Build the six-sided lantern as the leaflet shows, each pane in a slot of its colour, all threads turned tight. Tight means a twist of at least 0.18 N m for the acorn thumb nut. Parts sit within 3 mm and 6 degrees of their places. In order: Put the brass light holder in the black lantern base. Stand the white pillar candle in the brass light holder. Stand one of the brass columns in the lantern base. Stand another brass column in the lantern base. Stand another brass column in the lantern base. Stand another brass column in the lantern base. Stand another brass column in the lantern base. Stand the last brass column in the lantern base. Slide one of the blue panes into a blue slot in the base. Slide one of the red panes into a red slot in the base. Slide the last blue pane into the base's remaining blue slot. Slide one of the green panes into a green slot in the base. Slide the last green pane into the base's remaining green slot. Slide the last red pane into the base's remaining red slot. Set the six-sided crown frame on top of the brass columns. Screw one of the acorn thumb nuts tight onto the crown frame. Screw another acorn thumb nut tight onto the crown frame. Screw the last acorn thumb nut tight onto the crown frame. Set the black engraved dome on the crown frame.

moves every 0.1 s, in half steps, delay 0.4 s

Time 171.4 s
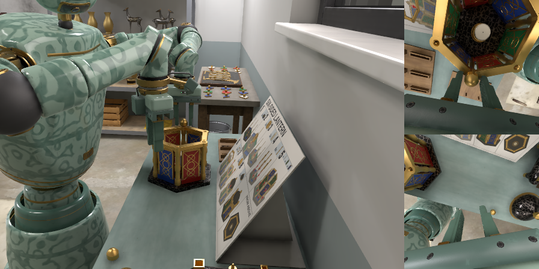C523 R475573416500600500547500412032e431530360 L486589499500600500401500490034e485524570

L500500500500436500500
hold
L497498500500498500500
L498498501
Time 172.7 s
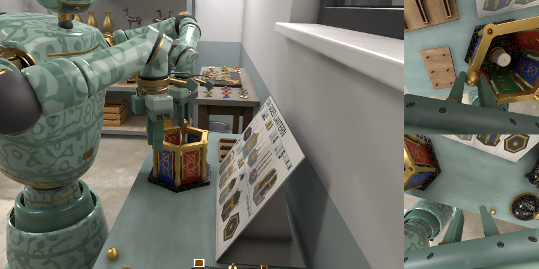C523 R475573416500600500547500412032e431530360 L486589499500600500455500411024e484514568

L499500498500610500500
L499500498500610500500
L497500500500610500500
L497500500500608500500
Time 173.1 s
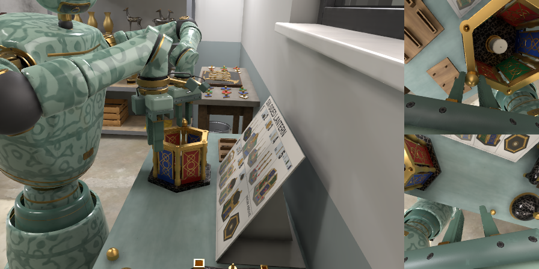C523 R475573416500600500547500412032e431530360 L486589499500600500415500447024e485519570

L497500500500610500500
L497500500500610500500
L497500500500610500500e503542500
L497500500500610500500
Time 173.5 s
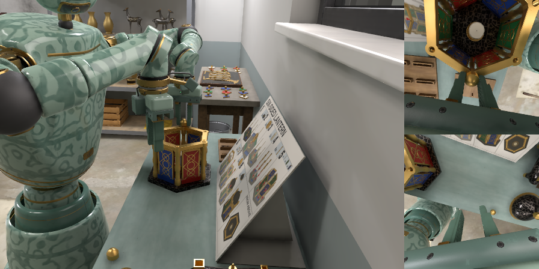C523 R475573416500600500547500412032e431530360 L486589499500600500403500526024e486526571

L497500500500608500500
L497500500501610502500
L496500501501610502500
L496500501500610500500
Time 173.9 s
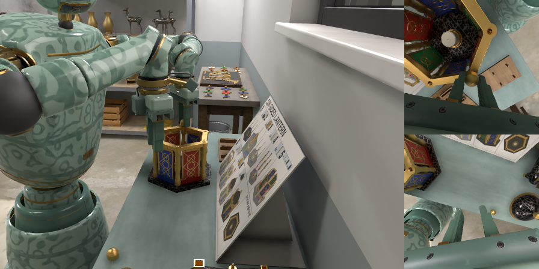C523 R475573416500600500547500412032e431530360 L487589498501600500455500589024e486534571

L497502502500612500500
L497502502501610502500
L497502502501608502500e497542492
L497502502500610500500
